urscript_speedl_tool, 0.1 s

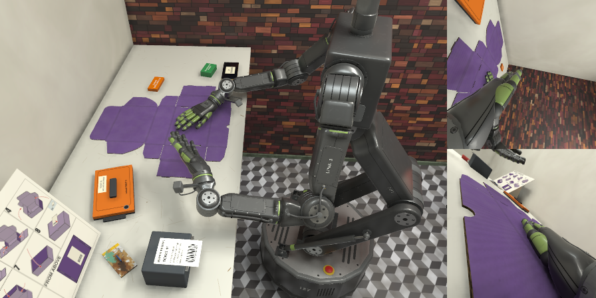R -130 966 1147, -34 88 -34, -63 -48 -61, 29, tips 54 104 74, 27 143 97, 4 153 102, -17 145 97, -40 123 86. L -96 694 836, 24 -67 70, 70 -38 -61, 30, tips 55 -104 75, 27 -143 97, 5 -153 102, -17 -145 98, -40 -123 85. Base. Camera 1711, -2 68 73, 100 2 0

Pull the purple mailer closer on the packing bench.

speedl(in_tool([0.000, 0.000, 0.000, 0.00, 0.00, 0.00]), a=5) # right
rq_move(175) # right
set_thumb([0.000, 0.000, 0.000]) # right
set_index([0.010, 0.020, -0.021]) # right
set_middle([0.000, 0.000, 0.000]) # right
set_ring([0.000, 0.000, 0.000]) # right
set_little([0.000, 0.000, 0.000]) # right
speedl(in_tool([0.000, 0.000, 0.000, 0.00, 0.00, 0.00]), a=5) # left
rq_move(176) # left
set_thumb([0.000, 0.000, 0.000]) # left
set_index([0.000, 0.000, 0.000]) # left
set_middle([0.000, 0.000, 0.000]) # left
set_ring([0.000, 0.000, 0.000]) # left
set_little([0.000, 0.000, 0.000]) # left
set_base([0.000, 0.000, 0.00])
